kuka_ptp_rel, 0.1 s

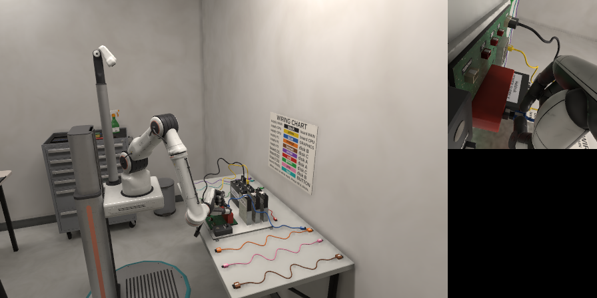R joints 61 46 114 -77 -104 -18, 502 -236 102, 93 14 -34, -9 98 16, 2, tips 25 49 155, 26 80 157, 9 64 89, -14 60 80, -31 60 72. Torso joints 535. Base. Camera 36 -1452 814, 33 90 -29, 94 -34 -1

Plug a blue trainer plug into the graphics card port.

PTP_REL {A1 -0.01, A2 0.16, A3 -0.08, A4 0.00, A5 0.04, A6 -0.10}
GRIP(0.0)
SET_thumb({thumb_x -0.4, thumb_y 1.1, thumb_z -0.6})
